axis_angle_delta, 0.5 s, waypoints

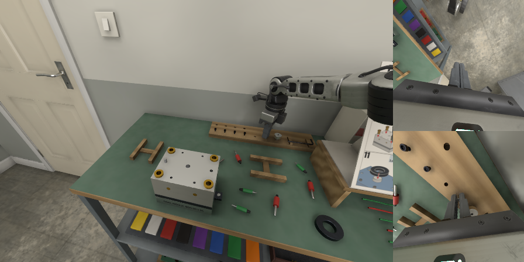R 511 -485 38, 0 0 -100, 44 -90 0, 7. L 334 260 224, 0 0 -100, -19 98 0, 0. Base. Head -21 36. Camera 122 -31 443, 75 -28 -59, -35 -94 0

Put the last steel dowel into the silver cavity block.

right position: -0.8 1.8 3.0; rotation: 0.04 0.06 1.00 4.7; gripper: 0.0
left position: 0.0 0.0 0.0; gripper: 0.5
base: 0.0 0.0 0.0
